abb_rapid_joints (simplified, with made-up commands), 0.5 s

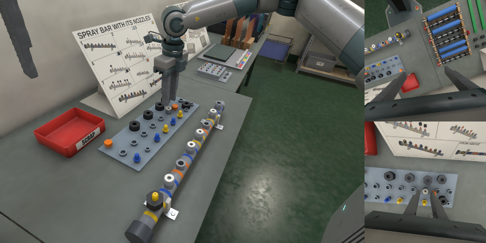R joints 111 36 -122 94 -74 71 43, 648 -246 70, 0 0 -100, 12 -99 0, 34. L joints 125 37 -103 92 -62 98 -126, 594 221 319, 0 0 -100, 0 100 0, 128. Torso joints 563. Base. Camera 243 244 470, 45 -65 -61, -77 -63 10
T_ROB_R: MoveAbsJ [111.0,36.4,-121.5,93.8,-73.5,71.0,43.0], v10, fine, tool0;
T_ROB_R: g_MoveTo 33.7;
T_ROB_L: MoveAbsJ [124.9,37.0,-102.6,92.2,-62.3,98.0,-126.0], v10, fine, tool0;
T_ROB_L: g_MoveTo 128.0;
Set_torso [562.7];
Set_base [0.0,0.0,0.0];

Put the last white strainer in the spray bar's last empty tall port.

T_ROB_R: MoveAbsJ [110.0,36.5,-121.8,94.1,-74.7,69.7,43.6], v20, fine, tool0;
T_ROB_L: MoveAbsJ [124.8,37.0,-102.6,92.1,-62.3,98.0,-126.0], v10, fine, tool0;
